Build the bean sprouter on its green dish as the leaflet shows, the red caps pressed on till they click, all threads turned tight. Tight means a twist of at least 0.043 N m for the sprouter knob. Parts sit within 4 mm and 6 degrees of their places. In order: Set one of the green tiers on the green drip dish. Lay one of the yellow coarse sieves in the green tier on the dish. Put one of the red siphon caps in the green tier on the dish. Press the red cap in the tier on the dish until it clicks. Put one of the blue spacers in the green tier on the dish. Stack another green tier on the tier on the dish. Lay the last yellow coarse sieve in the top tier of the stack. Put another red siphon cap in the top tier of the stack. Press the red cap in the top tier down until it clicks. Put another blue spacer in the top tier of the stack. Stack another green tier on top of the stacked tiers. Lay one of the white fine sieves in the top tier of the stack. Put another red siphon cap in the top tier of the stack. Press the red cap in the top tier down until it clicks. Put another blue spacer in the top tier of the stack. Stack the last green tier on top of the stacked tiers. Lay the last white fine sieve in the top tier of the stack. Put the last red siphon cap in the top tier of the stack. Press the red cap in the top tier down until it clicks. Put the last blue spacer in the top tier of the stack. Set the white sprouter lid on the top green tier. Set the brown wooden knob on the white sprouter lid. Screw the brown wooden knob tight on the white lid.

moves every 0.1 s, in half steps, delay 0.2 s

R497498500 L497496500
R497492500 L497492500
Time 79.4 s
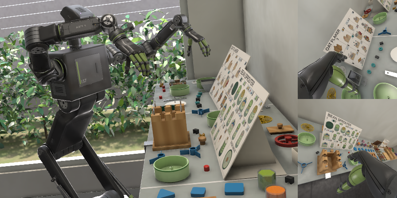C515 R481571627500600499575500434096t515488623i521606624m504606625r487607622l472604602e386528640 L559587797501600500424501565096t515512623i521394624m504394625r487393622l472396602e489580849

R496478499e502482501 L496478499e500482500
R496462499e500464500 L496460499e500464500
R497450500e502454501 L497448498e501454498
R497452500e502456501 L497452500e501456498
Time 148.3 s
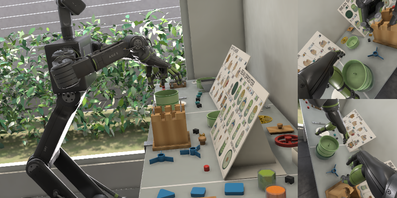C515 R500592655500600500580500560024t515520625i515574626m506544574r490540566l479539560e417559605 L507602698500600500408500540096t515527615i521380615m504379616r487378613l471383592e482576782

L513496523500492500500
L529492548500482500500
L544486570500472500500
L553484585500466500500
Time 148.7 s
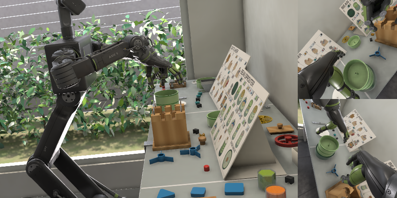C515 R500592655500600500580500560024t515520625i515574626m506544574r490540566l479539560e417559605 L510601701500600500407500536096t515527615i521380615m504379616r488378613l471383592e482576782

L558482591500464500500e504484546
L557484593503462500500e506462551
L558482591503462500500e503466548
L558482591500464500500e501478538
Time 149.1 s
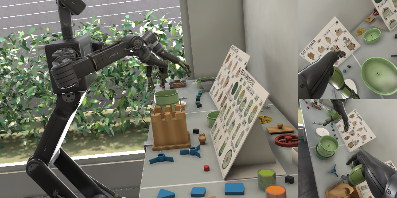C515 R500592655500600500580500560024t515520625i515574626m506544574r490540566l479539560e417559605 L522598719500600500401500511096t515527615i521380615m504379616r488378613l471383592e483575792

L555484589500464500500
L553484585501466498500
L542488566501474498500
L528490545500482500500
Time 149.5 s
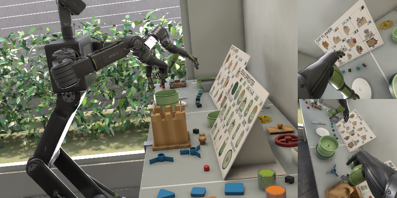C515 R500592655500600500580500560024t515520625i515574626m506544574r490540566l479539560e417559604 L535595738499600500402500482096t515527615i521380615m504379616r488378613l471383592e483569802

L512494524500490500500
L501496508
hold
hold
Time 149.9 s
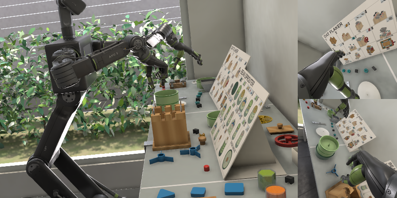C515 R500592655500600500580500560024t515520625i515574626m506544574r490540566l479539560e416559604 L540593746499600500404499471096t515527615i521380615m504379616r488378613l471383592e483568805

Li500501501m500501500
Lt500497502i501504503m500503502r500509503l500501501
Lt502492505i502509507m501507505r500540504l500518511
Lt501488507i502514508m502511507r501574479l505558509
Lt500489506i501510506m502512507r502566455l508574481
Lt500493504r501536457l506553456
